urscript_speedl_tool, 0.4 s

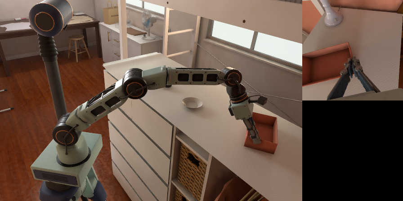R 431 616 740, 47 85 -22, -41 -1 -91, 2. Camera 672, 1 52 86, 100 -2 0

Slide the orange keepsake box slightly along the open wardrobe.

speedl(in_tool([-0.037, -0.001, -0.026, -0.13, 0.00, 0.23]), a=5)
rq_move(254)
